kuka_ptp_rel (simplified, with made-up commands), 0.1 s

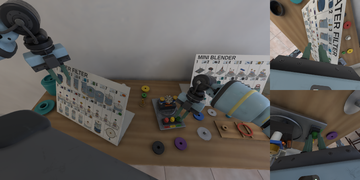R joints 103 19 -89 68 -78 88 72, 519 -84 56, -38 17 -91, -42 -91 0, 17. L joints 123 84 -77 121 -80 105 -77, 380 418 269, 0 0 -100, 90 -43 0, 25. Torso joints 392. Base. Head 22 48. Camera 192 30 554, 62 25 -74, 37 -93 0

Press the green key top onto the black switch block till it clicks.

R: PTP_REL {A1 0.06, A2 -0.10, A3 -0.07, A4 0.06, A5 -0.05, A6 0.10, A7 0.20}
R: GRIP(27.4)
L: PTP_REL {A1 0.00, A2 0.08, A3 0.01, A4 0.06, A5 0.01, A6 -0.01, A7 -0.02}
